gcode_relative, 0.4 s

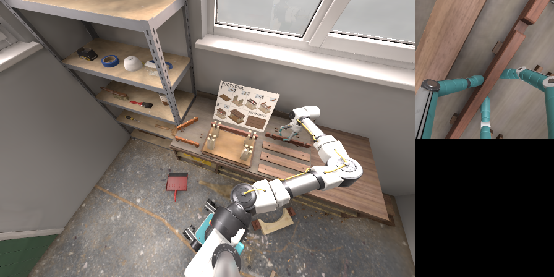R 34 -820 47, 0 0 -100, 35 -94 0, 32, tips 0 -8 201, 25 16 200, -25 16 200. Base. Head -50 60. Camera 143 -58 949, 32 -38 -87, -77 -64 0

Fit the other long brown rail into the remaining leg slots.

G91 G1 X3.3 Y2.4 Z18.7 A0.0 B0.0 C0.0 S16.6
M100 (thumb) 0.0 4.3 -3.0
M100 (index) 0.0 -2.4 -2.1
M100 (middle) -1.2 -2.7 -1.0
